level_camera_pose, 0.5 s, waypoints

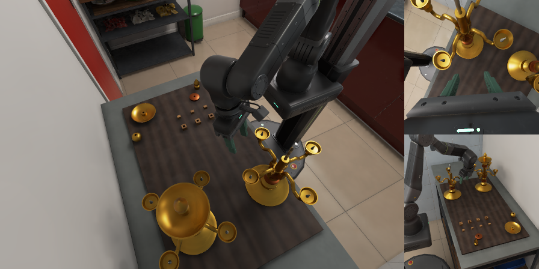R 85 504 297, 25 95 -17, -57 0 -82, 58. Base. Camera 1581, -4 84 54, 100 4 0
R521626324525595483443500418058 B500500500

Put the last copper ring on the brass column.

R501641365550586486471500404058
